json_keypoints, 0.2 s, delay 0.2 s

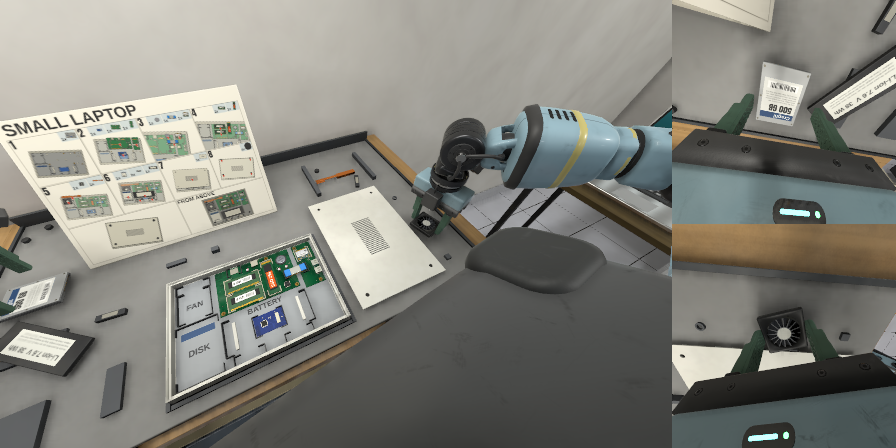R 391 -430 39, 0 0 -100, -98 -18 0, 57. L 665 365 72, 0 1 -100, -99 12 0, 80. Base. Head -32 50. Camera 190 -41 476, 55 -34 -77, -53 -85 0
{"right": {"points": [390.6, -430.0, 159.3, 429.0, -423.7, 39.4, 353.2, -437.3, 39.2]}, "left": {"points": [665.0, 363.3, 192.2, 615.4, 370.7, 72.3, 714.9, 358.4, 72.2]}, "base": [0.0, 0.0, 0.000], "head": [-0.557, 0.872]}

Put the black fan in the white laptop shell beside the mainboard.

{"right": {"points": [396.6, -391.8, 193.4, 432.8, -386.9, 73.5, 361.4, -397.8, 73.3]}, "left": {"points": [665.0, 363.3, 192.5, 615.3, 370.7, 72.5, 714.8, 358.4, 72.5]}}
